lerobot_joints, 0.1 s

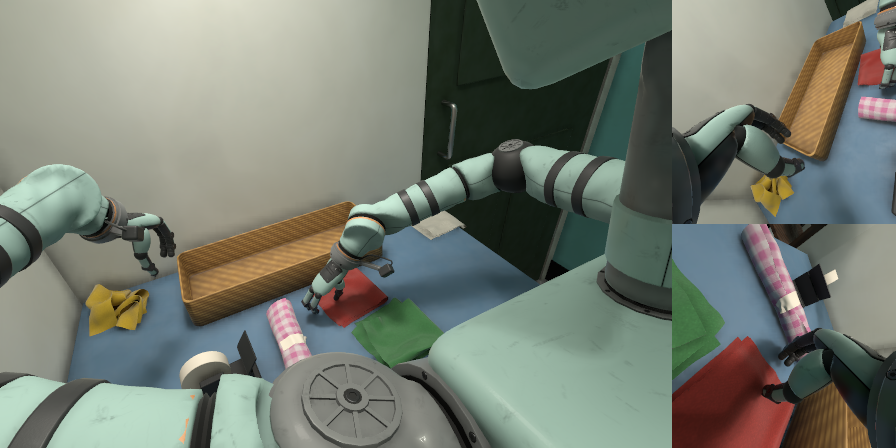R joints 91 26 -90 82 -101 38 140, 509 97 804, 26 0 -96, -14 99 -3, 41, tips 13 13 104, 18 66 105, 3 65 105. L joints 95 95 -83 98 126 -57 5, 549 365 1009, 0 0 -100, -87 50 0, 35, tips 13 -16 104, 18 -63 106, 4 -63 105. Torso joints 197. Base. Camera -9 262 1370, 77 -31 -56, -42 -90 -8
{"right_j1.pos": 91.3, "right_j2.pos": 26.5, "right_j3.pos": -90.4, "right_j4.pos": 81.7, "right_j5.pos": -100.8, "right_j6.pos": 38.1, "right_j7.pos": 140.0, "right_grip.pos": 50, "right_thumb_x.pos": 12.8, "right_thumb_y.pos": 12.6, "right_thumb_z.pos": 104.4, "right_index_x.pos": 17.5, "right_index_y.pos": 66.1, "right_index_z.pos": 105.3, "right_middle_x.pos": 3.5, "right_middle_y.pos": 65.5, "right_middle_z.pos": 105.1, "left_j1.pos": 95.2, "left_j2.pos": 95.5, "left_j3.pos": -83.2, "left_j4.pos": 97.9, "left_j5.pos": 126.4, "left_j6.pos": -57.1, "left_j7.pos": 4.9, "left_grip.pos": 43, "left_thumb_x.pos": 12.6, "left_thumb_y.pos": -15.6, "left_thumb_z.pos": 104.5, "left_index_x.pos": 18.0, "left_index_y.pos": -62.7, "left_index_z.pos": 105.5, "left_middle_x.pos": 3.6, "left_middle_y.pos": -62.8, "left_middle_z.pos": 105.5, "t1.pos": 196.7, "forward.pos": 0.0, "left.pos": 0.0, "turn_left.pos": 0.0}

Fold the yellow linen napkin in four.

{"right_j1.pos": 91.7, "right_j2.pos": 26.7, "right_j3.pos": -90.3, "right_j4.pos": 82.2, "right_j5.pos": -100.9, "right_j6.pos": 38.4, "right_j7.pos": 140.4, "right_grip.pos": 50, "right_thumb_x.pos": 13.0, "right_thumb_y.pos": 12.7, "right_thumb_z.pos": 104.5, "right_index_x.pos": 17.6, "right_index_y.pos": 66.2, "right_index_z.pos": 105.3, "right_middle_x.pos": 3.5, "right_middle_y.pos": 65.6, "right_middle_z.pos": 105.1, "left_j1.pos": 95.2, "left_j2.pos": 95.4, "left_j3.pos": -83.2, "left_j4.pos": 97.9, "left_j5.pos": 126.4, "left_j6.pos": -57.1, "left_j7.pos": 5.0, "left_grip.pos": 43, "left_thumb_x.pos": 12.8, "left_thumb_y.pos": -15.4, "left_thumb_z.pos": 104.5, "left_index_x.pos": 18.0, "left_index_y.pos": -62.8, "left_index_z.pos": 105.5, "left_middle_x.pos": 3.6, "left_middle_y.pos": -62.9, "left_middle_z.pos": 105.4, "t1.pos": 196.7, "forward.pos": 0.0, "left.pos": 0.1, "turn_left.pos": 0.0}
